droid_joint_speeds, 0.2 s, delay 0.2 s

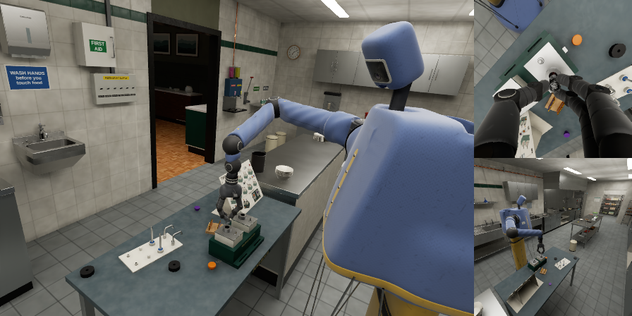R joints 95 44 -113 124 -72 -8 136, 596 -210 225, 1 0 -100, 85 53 1, 8, tips 0 -17 176, 15 15 178, -15 13 178. Torso joints 912. Base. Camera 251 842 921, 28 -90 -34, -94 -32 8

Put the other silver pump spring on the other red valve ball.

[0.01, 0.01, 0.00, 0.02, 0.00, 0.00, 0.01, 1.00, 0.000, 0.000, 0.000, 0.000, 0.000, 0.000, 0.000, 0.000, 0.000, -0.005, 0.000, 0.000, 0.00]
